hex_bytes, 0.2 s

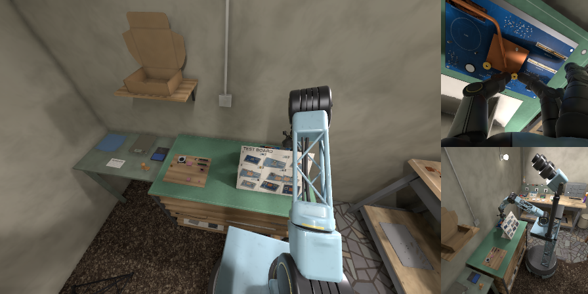R 485 854 699, 0 100 0, 98 1 22, 11, tips 0 -18 176, 30 105 171, 0 16 178, -30 105 171. Base. Head 15 48. Camera 1740, 0 74 67, 100 0 0

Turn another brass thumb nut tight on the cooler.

7FD8027FC8028039EAECD8007CA810800800800800838814800800800800800800800800
